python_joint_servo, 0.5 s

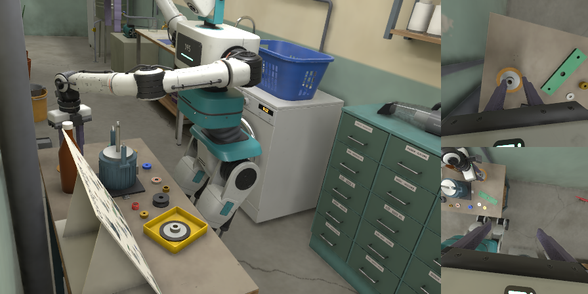R joints -17 131 53 102 136 -106 44, 340 -278 1206, 0 0 -100, 0 -100 0, 128. L joints 83 0 -97 53 89 -80 -14, 546 -7 814, 0 0 -100, -93 -37 0, 43. Torso joints 343. Base. Camera 699 1192 1432, -47 -77 -43, -87 48 11
right.servo_j([-0.300, 2.281, 0.933, 1.775, 2.374, -1.845, 0.767])
right.gripper.move(0.128)
left.servo_j([1.445, -0.005, -1.701, 0.924, 1.551, -1.395, -0.253])
left.gripper.move(0.043)
torso.move(0.343)
base.move(0.000, 0.000, 0.000)

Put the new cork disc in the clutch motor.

right.servo_j([-0.306, 2.284, 0.932, 1.769, 2.372, -1.844, 0.763])
left.servo_j([1.399, -0.027, -1.709, 0.863, 1.529, -1.363, -0.262])
